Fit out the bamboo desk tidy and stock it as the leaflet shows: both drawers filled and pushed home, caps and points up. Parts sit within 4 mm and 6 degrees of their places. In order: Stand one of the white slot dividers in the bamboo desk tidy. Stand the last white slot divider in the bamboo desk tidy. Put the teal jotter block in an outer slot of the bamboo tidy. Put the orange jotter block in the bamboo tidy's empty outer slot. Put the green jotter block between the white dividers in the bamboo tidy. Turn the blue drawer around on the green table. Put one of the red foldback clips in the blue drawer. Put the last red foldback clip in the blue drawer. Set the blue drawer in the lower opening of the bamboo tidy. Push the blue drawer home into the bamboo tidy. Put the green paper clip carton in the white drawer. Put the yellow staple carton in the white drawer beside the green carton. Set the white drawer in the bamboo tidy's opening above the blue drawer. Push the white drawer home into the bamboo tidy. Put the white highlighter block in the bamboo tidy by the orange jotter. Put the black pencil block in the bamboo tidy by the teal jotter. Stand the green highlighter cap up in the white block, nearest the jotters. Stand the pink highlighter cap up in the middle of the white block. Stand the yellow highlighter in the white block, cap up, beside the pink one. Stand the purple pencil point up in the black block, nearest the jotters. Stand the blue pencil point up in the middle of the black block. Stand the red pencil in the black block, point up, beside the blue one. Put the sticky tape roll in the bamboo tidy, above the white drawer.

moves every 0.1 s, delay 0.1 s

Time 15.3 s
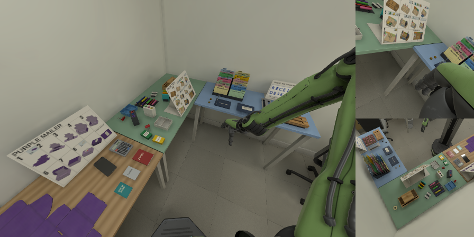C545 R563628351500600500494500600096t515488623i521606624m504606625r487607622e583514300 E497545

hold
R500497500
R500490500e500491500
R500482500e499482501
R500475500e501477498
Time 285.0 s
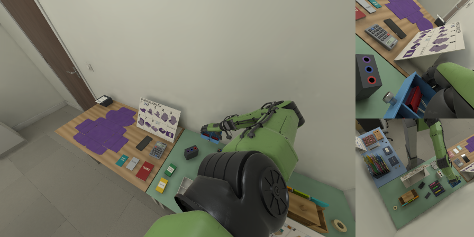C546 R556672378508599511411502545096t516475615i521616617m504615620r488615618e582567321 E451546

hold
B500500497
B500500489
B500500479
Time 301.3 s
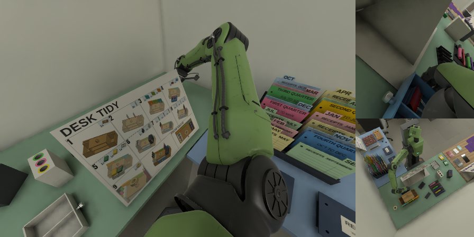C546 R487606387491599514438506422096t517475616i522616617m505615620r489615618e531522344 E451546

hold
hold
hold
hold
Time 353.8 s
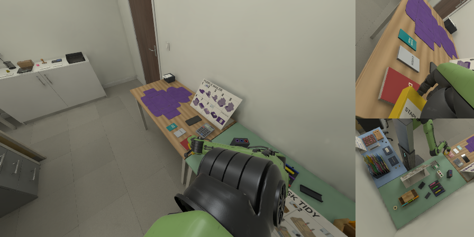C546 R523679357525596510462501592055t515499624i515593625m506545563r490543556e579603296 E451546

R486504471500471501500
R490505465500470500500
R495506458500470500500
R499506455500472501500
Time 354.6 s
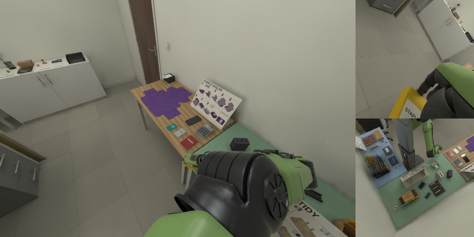C546 R517683330510596525409499541055t515499624i515593625m506545563r490543556e589595286 E451546

R500500499
hold
hold
B500500492
R500500500500500500500 B500500479
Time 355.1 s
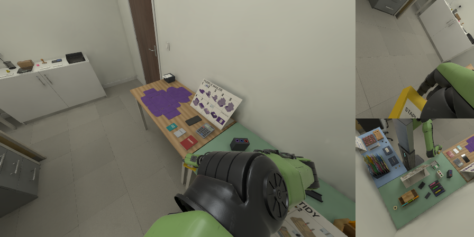C546 R517683330510596524409499541055t515499624i515593625m506545563r490543556e590594286 E451546

B500500463
R501500500 B500500450
Rt499514501 B500500440
B500500433
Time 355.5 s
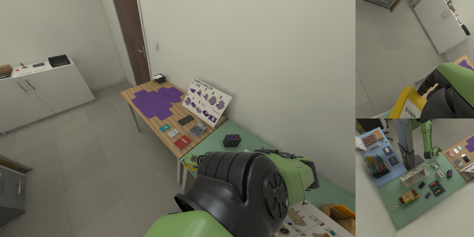C546 R517683330510596524409500541055t515499624i515593625m506545563r490543556e590594285 E451546

R500500500 B500500429
B500500429
B500500432
B500500439
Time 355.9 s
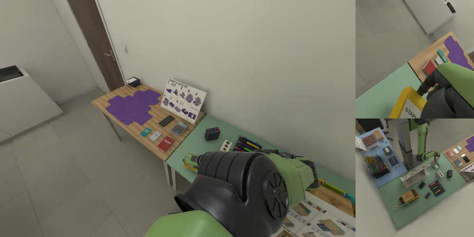C546 R517683330510596524409500541054t514500624i515593625m506545563r490543556e590594286 E451546

B500500449
B500500461
B500500475
R499499500
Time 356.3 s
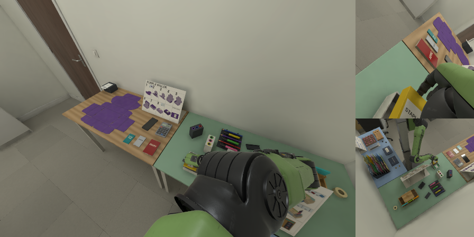C546 R517683330510596524409499541055t514500624i515593625m506545563r490543556e590594286 E451546

hold
hold
hold
hold
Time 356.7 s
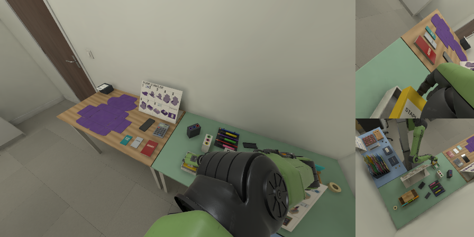C546 R517683330510596524409499541055t514500624i515593625m506545563r490543556e590594286 E451546

hold
R498500501501500500500
R497500501501500499500
R498500501501500499500
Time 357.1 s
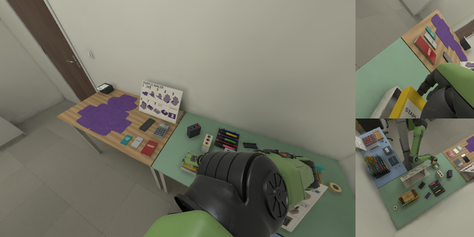C546 R517683330510596524409499541055t514500624i515593625m506545563r490543556e590594286 E451546

hold
R499499500
Rt501514501i501486501
R500500500
R500505500e500505500
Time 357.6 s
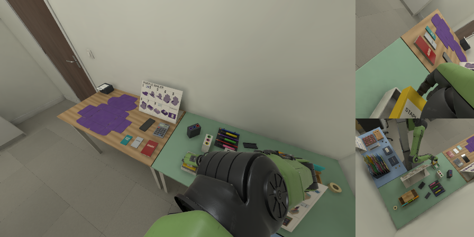C546 R516683330511596526409500541054t514500624i515593625m506545563r490543556e589595285 E451546

R500512500e500512500
R499515500e500516501
R499513500e500513501
hold
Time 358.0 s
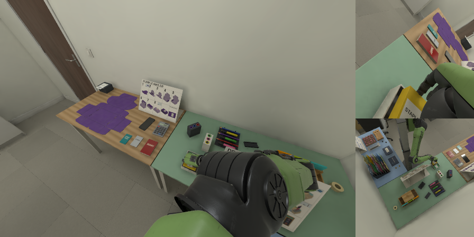C546 R517683330511596526409500541054t515500624i515593625m506545563r490543556e589596285 E451546

R500501500
hold
hold
hold
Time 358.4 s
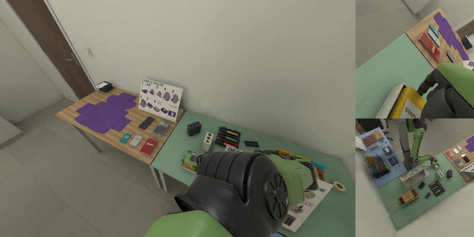C546 R516683331511596526409500541054t515500624i515593625m506545563r490543556e589595285 E451546

Rt501507501i500493501
Rt501500500i500499500
Rt500498500i500501500
Rt499497500i500503500
Rt499497500i500504500
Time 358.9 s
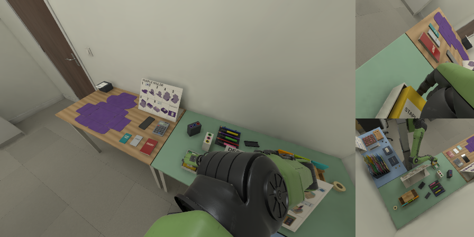C546 R516683331511596526409500541057t515497624i515595625m506545563r490543556e589595285 E451546

Rt500495500i500506500m500499503r500499502
Rt500497500i500504500m500499507r500499505
Rm500498507r500499506
Rm500499507r500499505
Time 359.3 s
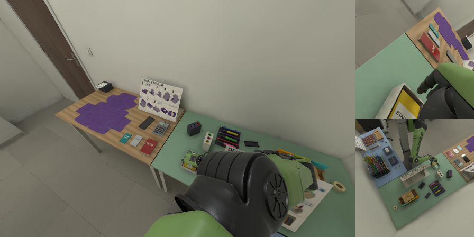C546 R516683331511596526409500541065t515493624i515601625m506544567r490542559e589595285 E451546

Rm500500505r500499505
Rr500499504
Rr500499503
Rm500500501
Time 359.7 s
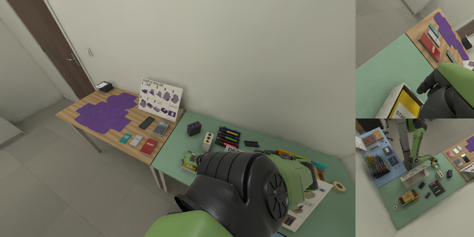C546 R516683331511596526409500541064t515493624i515601625m506543573r490541564e589595285 E451546

R500498500
R500491500e500491500
R500483500e500483499
R500480499e500480498
R500483499e500483498
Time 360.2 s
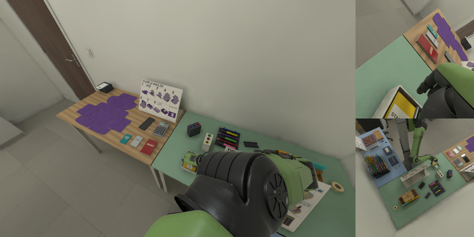C546 R516683331511596526409500541064t515493624i515601625m506543574r490540566e589595285 E451546

R500490500e500490499
hold
hold
hold
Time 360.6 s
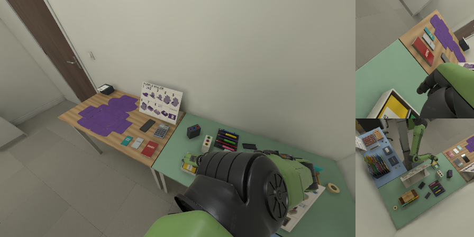C546 R516683331511596526409500541064t515493624i515601625m506543574r490540566e589595285 E451546

hold
hold
Rt500498499i500502499m500501501
Rt500491497i502510496m499506515r500500507
Rt498482492i504518491m498531536r499511532
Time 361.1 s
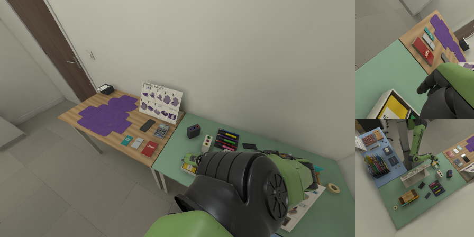C546 R516683331511596526409500541064t515493624i515601625m506543574r490540566e589595285 E451546

Rt500476487i505524486m498559538r497552548
Rt501479486i504519486m499572521r498580534
Rt501487489i503512490m500560499r499579507
Rr500546490
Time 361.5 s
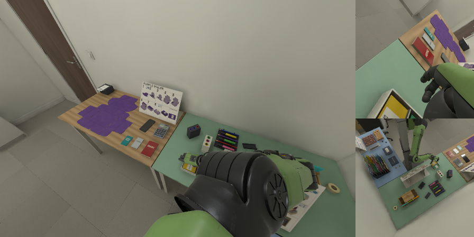C546 R516683331511596526409500541096t515470613i520625612m504597616r487584615e589595285 E451546

Rt500498497m500514494r500518491
Rt500501500i500499501m500502500r500503499
R499495506502495500500t500503502i500499500m500501500r500497503
R497488516505488500500t500506504i500496502m500497501
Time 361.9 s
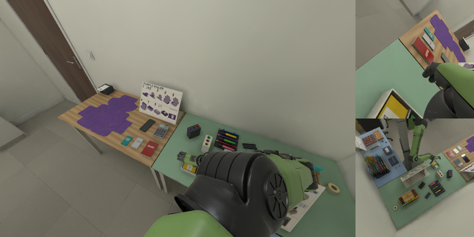C546 R516683331511596526409500541096t515464607i521629607m504630609r487630605e589595285 E451546

R494478527507479500500t500503503i500496503m500496503
R489469535509470499500t500504503i500498502m500498501
R482465534509465498500t500513508i499493504m500495502
R476464527507463498500t500501501i500501500m500500501
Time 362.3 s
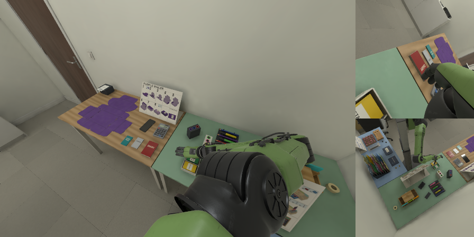C546 R514675340504593535402497518096t515468610i521626610m504627611r487626609e589582304 E451546

R473465517505462497500t500507504i500496503m500497502
R471467509503462496500t500493496i500503499m500501501
R470469502500463495500t500501501i500498501m500499500
R470472495498463493500t500494497i500502499m500501500
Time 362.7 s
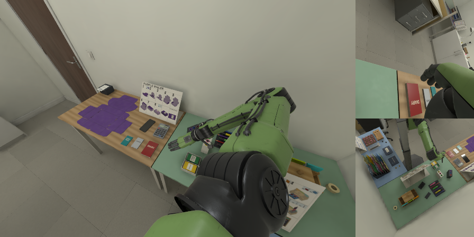C546 R501658350482590540411502455096t515474614i521623612m504624613r487626609e573557331 E451546

R471474489497463492500
R473475484495463491500
R475477479494464489500
R478478475493465487500
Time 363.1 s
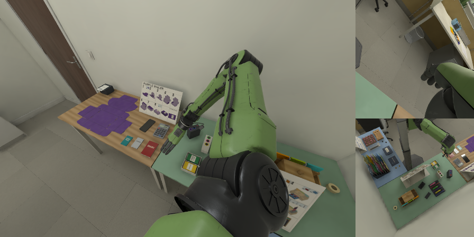C546 R488647345474594523450507414096t515469612i521624612m504625613r487626609e543536345 E451546

R483482477493471488500
R489487483495480491500
R495493490497489495500
R500497496499495499500
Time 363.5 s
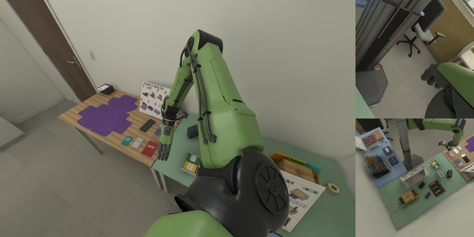C546 R481640336484599506489504401096t515469611i521625612m504625613r487626609e513525346 E451546

hold
hold
hold
R499500500 B500500495
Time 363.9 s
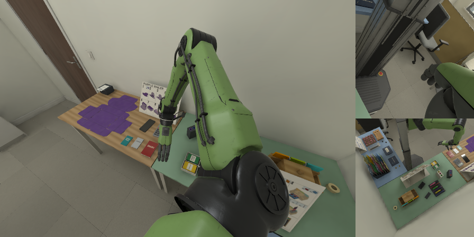C546 R480639334486599503497502400096t515469611i521625612m504625613r487626609e509524345 E451546

B500500482
B500500465
R502500501500501500500 B500500450
B500500440
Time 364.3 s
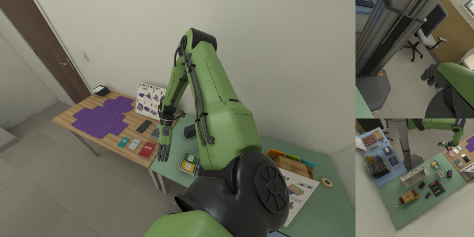C546 R481639334486599503497502400096t515469611i521625612m504625613r487626609e510524345 E451546

B500500434
B500500433
R500500499 B500500437
B500500446
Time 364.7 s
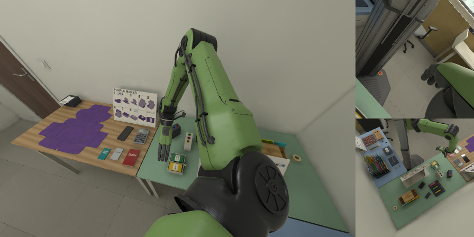C546 R480639334486599503496502400096t515469611i521625612m504625613r487626609e510524345 E451546

B500500458
B500500473
hold
R498499499
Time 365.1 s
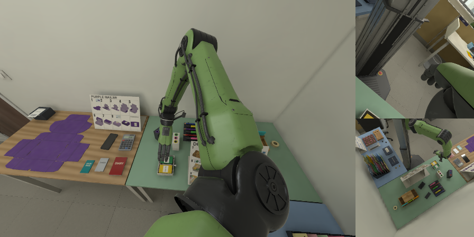C546 R480639334486599503496502400096t515469611i521625612m504625613r487626609e510524345 E451546

hold
hold
hold
hold
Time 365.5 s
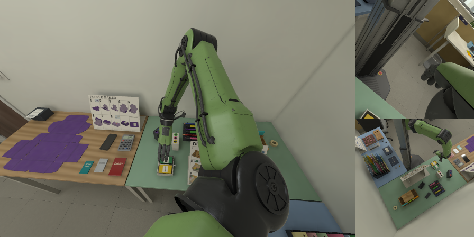C546 R480639334486599503496502400096t515469611i521625612m504625613r487626609e510524345 E451546

R500501500
R499506500e500506500
R499511500e500512500
R500516500e500517500
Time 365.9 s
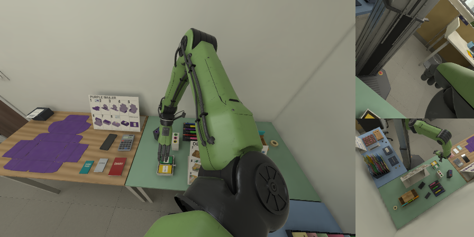C546 R480639334486599503496503400096t515469611i521625612m504625613r487626609e510524345 E451546

R500521500e499519500
R500526500e499523500
R499526499e499524500
R499525499e499523500
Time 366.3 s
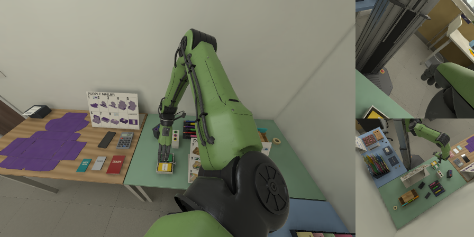C546 R481640334486599503496503400096t515469611i521625612m504625613r487626609e510525345 E451546

R498524500e499522500
R498523500e500522500
R498522500e500521500
R499524500e500522500
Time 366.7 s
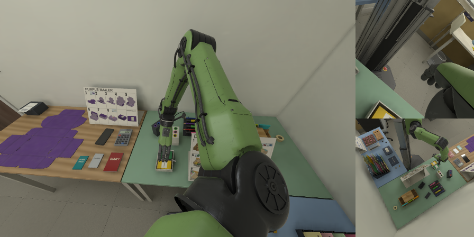C546 R481640334487599504496504400096t515469611i521625612m504625613r487626609e509525345 E451546

R499523500e500522500
R498522500e500521500
R498523500e500522500
R499523499e500522500
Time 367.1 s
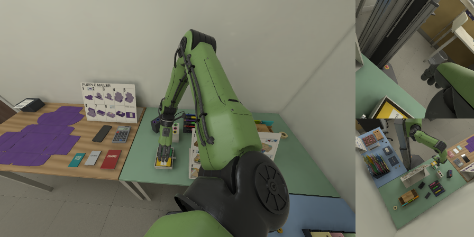C546 R481640334487599504496503400096t515469611i521625612m504625613r487626609e509526345 E451546

R499523499e500522500
R498522500e500522500
R498523500e500522500
R499522500e500522500
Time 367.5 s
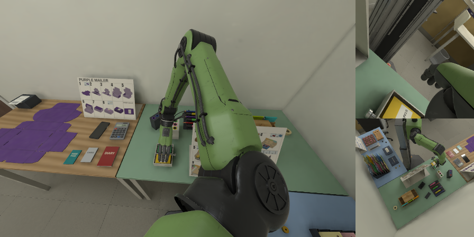C546 R481640334487599504496503400096t515469611i521625612m504625613r487626609e509525345 E451546

R499518500e501520500
R499513500e502515500
R499507500e501508500
hold
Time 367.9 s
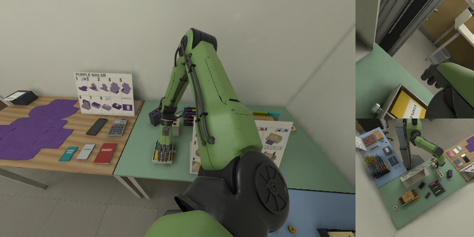C546 R480639334486599503496502400096t515469611i521625612m504625613r487626609e510524345 E451546

hold
hold
hold
hold
R500505500e500505500
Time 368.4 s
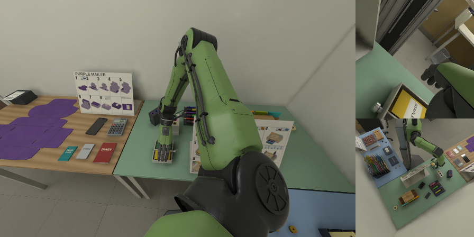C546 R480638334486599503496502400096t515469611i521625612m504625613r487626609e510524345 E451546

R500513500e500513500
R500520500e500520500
R500522500e500522500
R500519500e500519500
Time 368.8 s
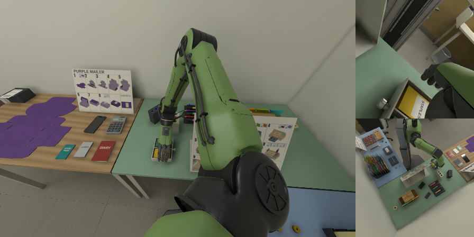C546 R480639334486599503496502400096t515469611i521625612m504625613r487626609e510524345 E451546

R500512499e500513500
hold
R500500500
hold
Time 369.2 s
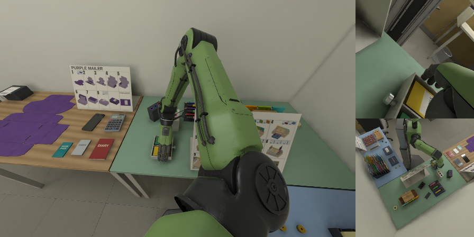C546 R480639334486599503496502400096t515469611i521625612m504625613r487626609e510524345 E451546

hold
Rt500503502i500497503m500497503r500496503
Rt500505504i500495504m500495504r500495504
Ri500495504m500495504r500495504
Rt501500500i500494504m500494504r500495504
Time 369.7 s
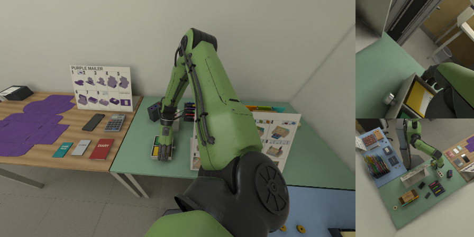C546 R480639334486599503496502400096t515471613i521621615m504622616r487622612e510524345 E451546

Rt500498498i500494504m500495504r500495504
Rt500498498i500499501m500495504r500494504
Rm500495504r500494504
Ri500501499m500494504r500494503
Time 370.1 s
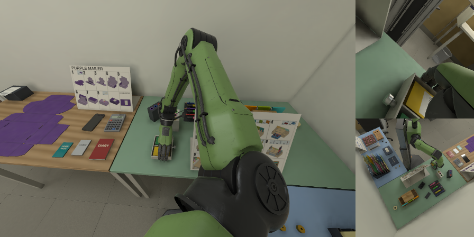C546 R480639334486599503496502400096t515469612i521618617m504616620r488616617e510524345 E451546

Rt500503502i500496502m500498500r500498501
Rt500510506i500491504m500496500r500497501
Rt500518509i500487505m500494500r500496501
Rt500519508i500487505m500492501r500495502
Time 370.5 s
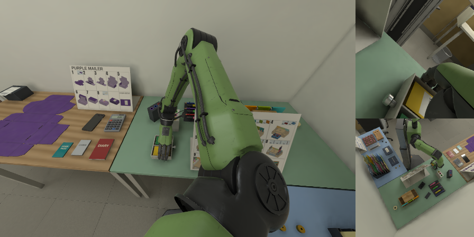C546 R480639335486599503496503400096t515472614i521616618m504615621r487615618e510524345 E451546

Rt499517507m500491502r500494502
R501501499t498515506i500486505m500490502
Rt497514505m500489502
Rt496514505r501493502
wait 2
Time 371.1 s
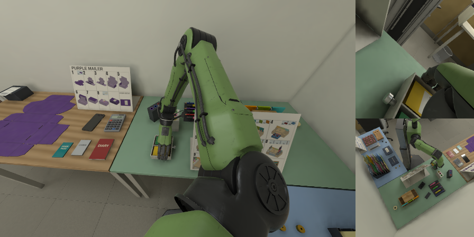C546 R480639335486599504496504400096t517475616i521616618m504615621r488615617e509524345 E451546

R502497499t495513504e502498501
R502489499e502490501
R501482499t495512504i500485505e502484501
R501481499e501483500
R501487499t494510503m500488502e501489500
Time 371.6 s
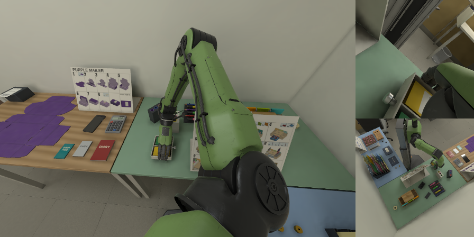C546 R480639334486599503496503400096t517475617i521617617m504615621r488615617e510524345 E451546

hold
hold
Rt493509503i500485506
hold
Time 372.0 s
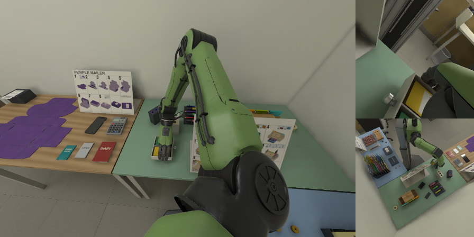C546 R481639334486599503496502400096t516475617i521616617m504615621r488615617e510524345 E451546

hold
R499498500t494508503m501488503
R499495500
R500492500e501492500
